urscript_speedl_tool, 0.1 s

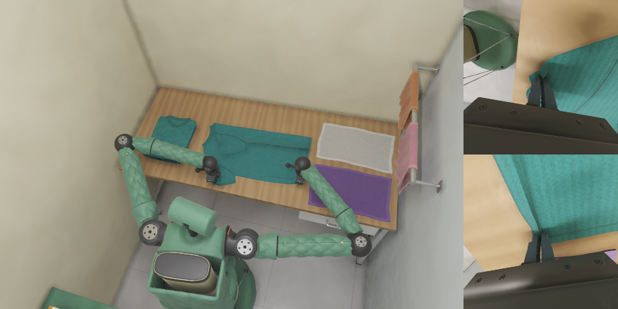R 232 1864 967, 0 100 0, 28 0 96, 5. L -284 1863 1000, 0 100 -1, 28 1 96, 4. Base. Camera 2698, -8 84 54, 100 10 0

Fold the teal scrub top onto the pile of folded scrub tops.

speedl(in_tool([0.000, 0.012, -0.007, 0.00, 0.00, 0.00]), a=5) # right
rq_move(240) # right
speedl(in_tool([0.002, 0.015, 0.000, 0.00, 0.00, 0.00]), a=5) # left
rq_move(242) # left
set_base([0.000, 0.000, 0.00])
